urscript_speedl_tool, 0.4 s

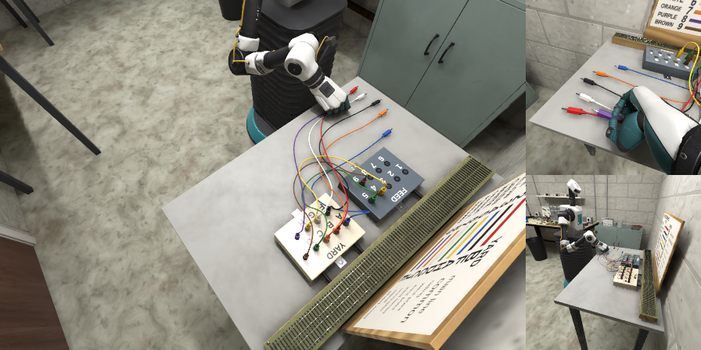R 225 697 638, 38 88 28, 59 0 -81, 0, tips 18 38 105, 19 53 106, 6 43 68, -10 40 61, -21 39 55. Base. Camera 694, -4 88 47, 100 5 0

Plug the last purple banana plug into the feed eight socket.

speedl(in_tool([0.035, -0.002, -0.065, 0.00, 0.00, 0.00]), a=5)
rq_move(255)
set_thumb([0.000, -0.011, 0.008])
set_index([-0.001, 0.008, 0.008])
set_middle([0.000, 0.000, -0.007])
set_ring([0.000, 0.001, -0.003])
set_little([-0.002, 0.003, -0.007])
set_base([0.000, 0.000, 0.000])
